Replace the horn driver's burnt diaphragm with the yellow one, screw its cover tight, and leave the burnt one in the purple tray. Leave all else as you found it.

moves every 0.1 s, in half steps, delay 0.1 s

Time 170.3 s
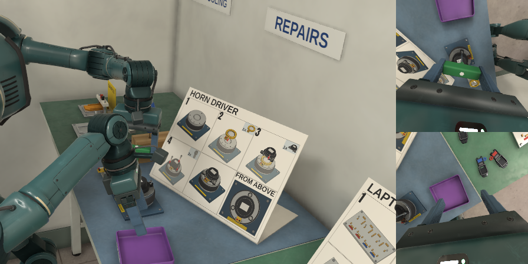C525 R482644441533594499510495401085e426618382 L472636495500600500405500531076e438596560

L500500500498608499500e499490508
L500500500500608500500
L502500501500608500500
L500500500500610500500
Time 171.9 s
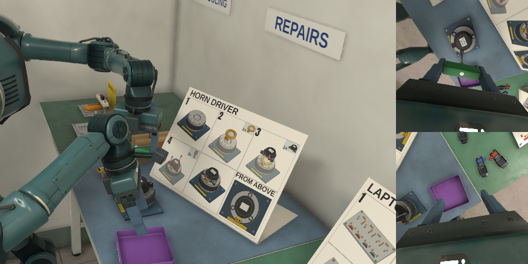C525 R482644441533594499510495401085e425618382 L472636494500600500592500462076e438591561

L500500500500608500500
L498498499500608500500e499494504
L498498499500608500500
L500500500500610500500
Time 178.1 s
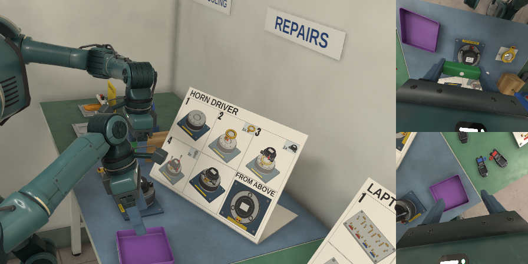C525 R482644441533594499510495401085e426618382 L472637495500600500453500588076e438596560

L502510501500392500500
L500510500500392500500
L500510500500390500500
L500508500500398500500e498512499
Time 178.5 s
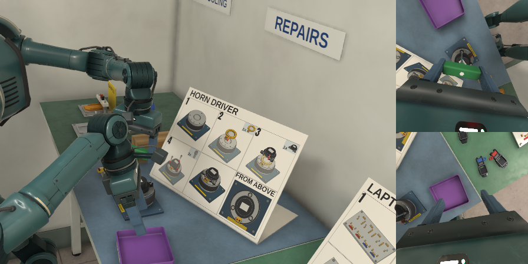C525 R482644441533594499510495401085e426618382 L472637495500600500402500518076e438599559

L502504501500436500500
L502498501500476500500
L500494500
L500492500500506500500
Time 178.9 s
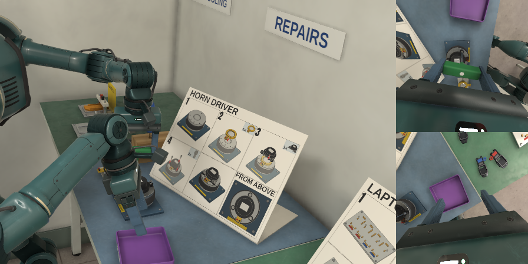C525 R482644441533594499510495401085e426618382 L472636495500600500402500480076e438599559

L500494500500544500500
L500498500500584500500e502476507
L500500500498604499500e502468513
L502498501498608499500
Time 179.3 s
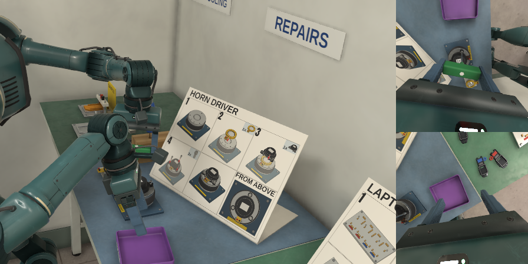C525 R482644441533594499510495401085e426618382 L472636495500600500401500512076e438597560

L502500501500608500500
L502500501500608500500
L500500500500608500500e502488501
Re502502501 L500500500500608500500
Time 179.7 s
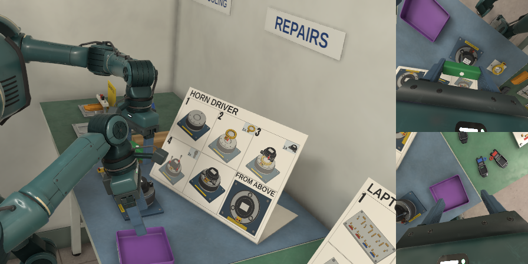C525 R482644441533594499510495401085e426619382 L472635495500600500447500585076e438593561

L500498500500608500500
L501498498498608499500
L501502498498610499500
L500500500500610500500
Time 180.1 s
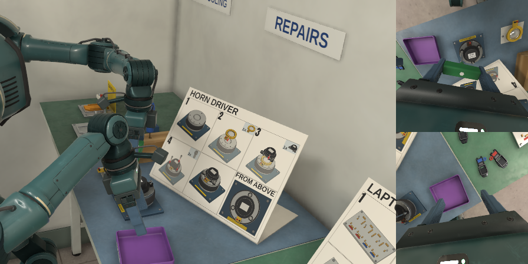C525 R482644441533594499510495401085e426618382 L472635495500600500515500599076e438592561

L500500500500608500500
L501500498501608498500
L501500498501608498500e500490500
L500500500500608500500
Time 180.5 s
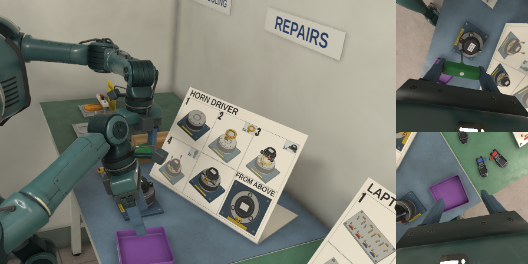C525 R482644441533594499510495401085e426618382 L472636494500600500587500549076e438591561

L499498502500608500500
L500500500500608500500
L500500500500610500500
L498500499500610500500e500494500
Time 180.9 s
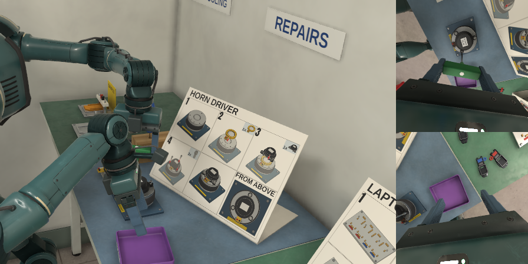C525 R482644441533594499510495401085e426618382 L472636494500600500596500472076e438591561

L498500499500608500500
L500498500499608497500
L500500500498608499500
L500500500500610500500
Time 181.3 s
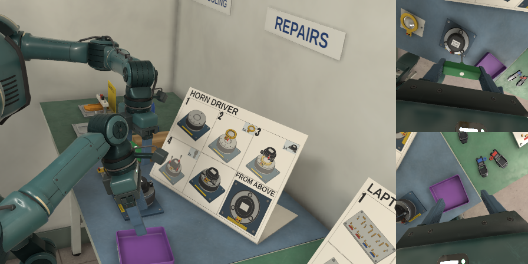C525 R482644441533594499510495401085e425618382 L472635494500600500546500411076e438590561

L500500500500610500500e501490503
L500498500500602500500
L499500502500562500500
L498502499500522500500
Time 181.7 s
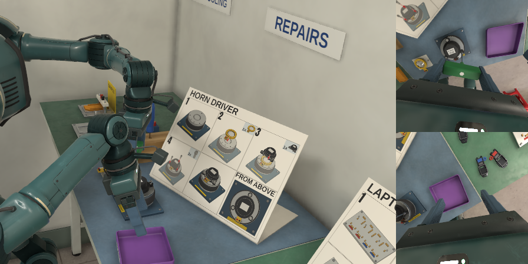C525 R482644441533594499510495401085e426618382 L472636494500600500473500404076e438589561

L500506500500504500500
L500506500
L500506500
L500502500
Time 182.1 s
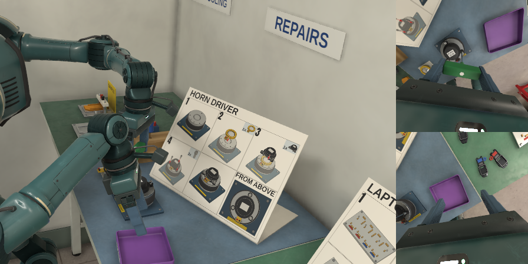C525 R482644441533594499510495401085e426618382 L472637494500600500469500405076e438589561

hold
hold
L500506500500494500500
L500508500500480500500
L500508500500444500500
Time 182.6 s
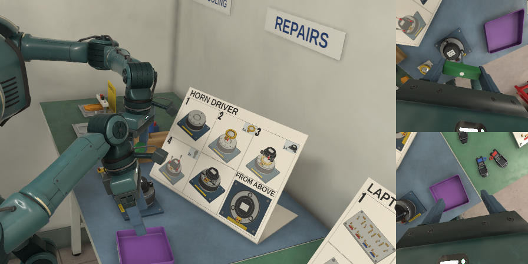C525 R482644441533594499510495401085e426618382 L472637494500600500475500403076e438590561

L500508500500410500500
L500508500500392500500
L500510500500390500500e500506500
L500510500499390502500e499504502
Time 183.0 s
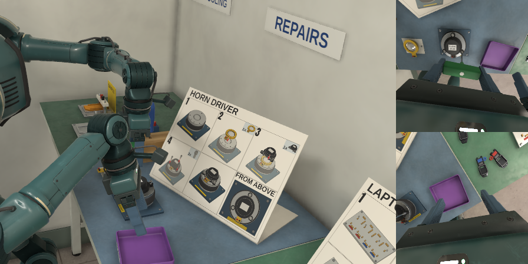C525 R482644441533594499510495401085e426618382 L472637494500600500536500407076e438591561

L502510501499388502500e500506500
L503510499499388502500e501506498
L501510498500388500500
L500510500500388500500
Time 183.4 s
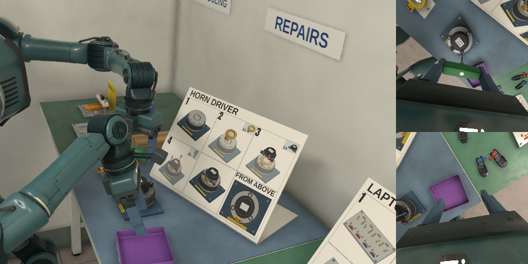C525 R482644441533594499510495401085e426619382 L472636494500600500596500472076e438591561

L500510500499390502500
L502510501499388502500
L500510500499388502500
L500510500500388500500e499504504
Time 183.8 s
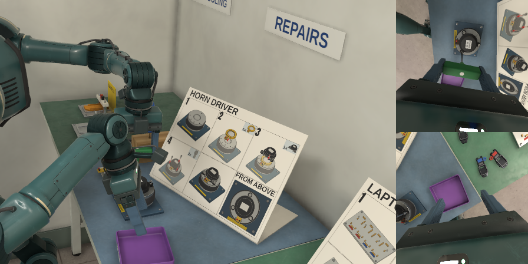C525 R482644441533594499510495401085e426619382 L472636495500600500586500551076e438592561

L500510500500388500500
L500510500498388499500
L500510500498388499500
L502510501497388501500
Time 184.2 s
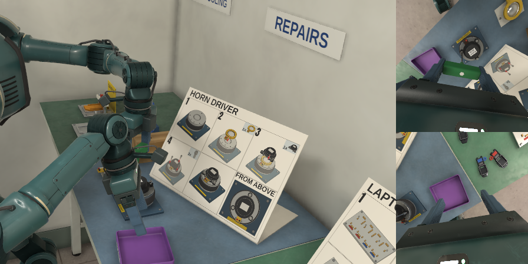C525 R482644441533594499510495401085e426618382 L472636495501600500522500598076e438593561

L502510501499388502500e501506498
L501510498500388500500
L500510500500388500500
L500510500500388500500
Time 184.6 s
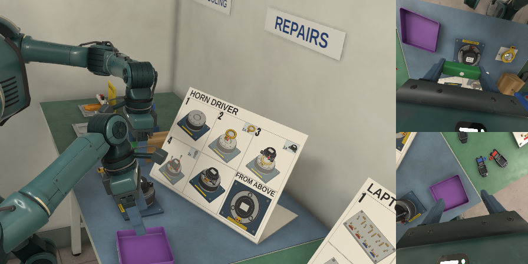C525 R482644441533594499510495401085e426618382 L472636495500600500444500583076e438594560

L500510500498388499500
L500510500500388500500e500508500
L500510500500396500500
L500510500500434500500
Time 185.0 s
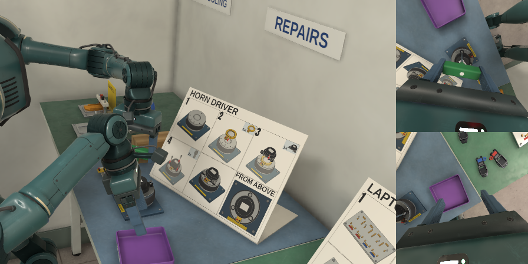C525 R482644441533594499510495401085e426619382 L472636495500600500402500518076e438596560

L500510500500474500500
hold
hold
L500506500
L500502500
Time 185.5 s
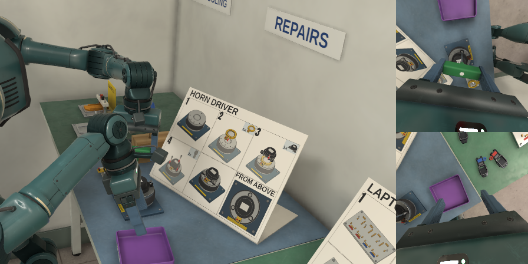C525 R482644441533594499510495401085e426619382 L472636495500600500400500507076e438596560

L500500500
L500498500
L500496500
L500494500
L500492500
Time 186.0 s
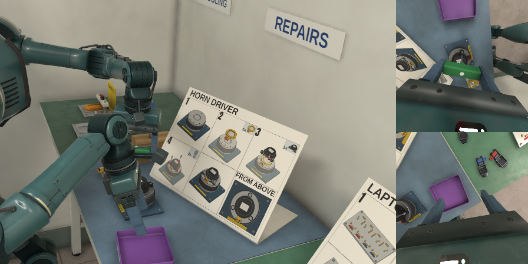C525 R482644441533594499510495401085e426619382 L472636495500600500400500507076e438596560

L500492500
L500494500
hold
hold
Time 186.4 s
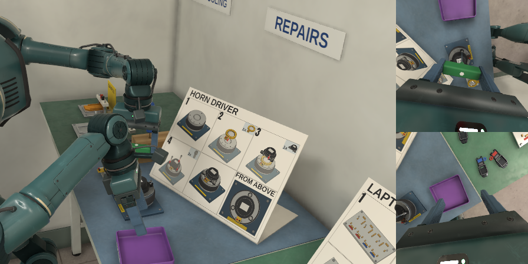C525 R482644441533594499510495401085e426619382 L472635495500600500400500507076e438595560

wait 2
L500494500500522500500
L500488500500548500500
L500484500500576500500e500470506
L499482502500596500500e502460507
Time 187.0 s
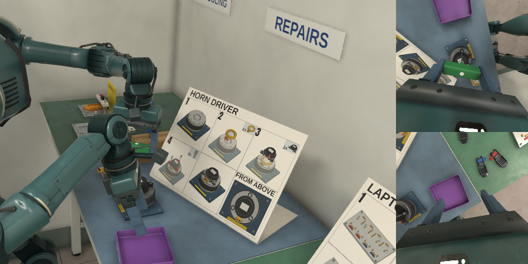C525 R482644441533594499510495401085e426618382 L472633495500600500405500530076e438593560

L500482506500606500500e501470509
L497486508499608502500
L496488511500608500500
L493494513500610500500
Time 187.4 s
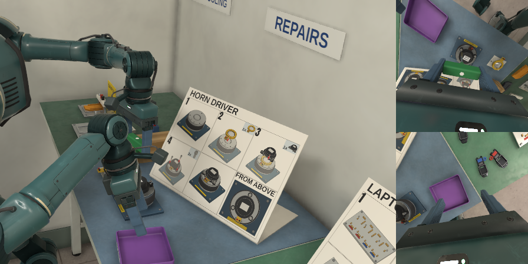C525 R483644441533594499510495401085e426618382 L472630496500600500454500589076e438589563

L493498513500608500500
L493500513500608500500e498496518
L493500514500608500500e498494518
L493500514500608500500e498496516
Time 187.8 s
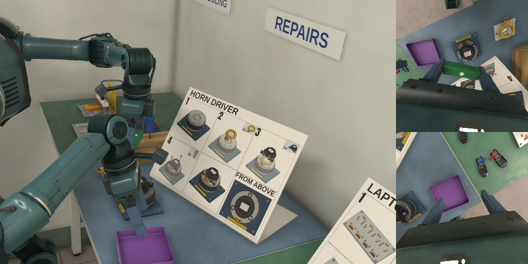C525 R483644441533594499510495401085e426618382 L470629499500600500532500595076e438588566

L493500514500608500500
L493500513500610500500
L493500514500610500500
L493500514500608500500
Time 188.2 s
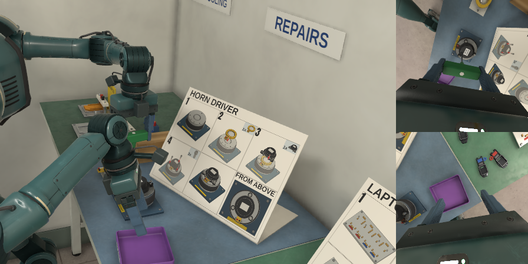C525 R482644441533594499510495401085e426618382 L469629502500600500591500542076e437589569

L493500513500608500500
L493500513500608500500e498496516
L493498514500608500500e496494518
L493498514500610500500e496496518
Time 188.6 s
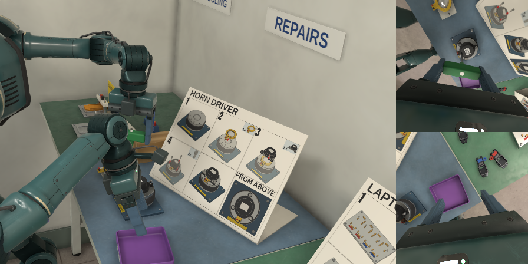C525 R482644441533594499510495401085e426618382 L467629505500600500593500464076e437588573

L493500514500608500500e496500518
L493504514501608498500e496502518
L493506513500608500500e497502516
L495508509500610500500
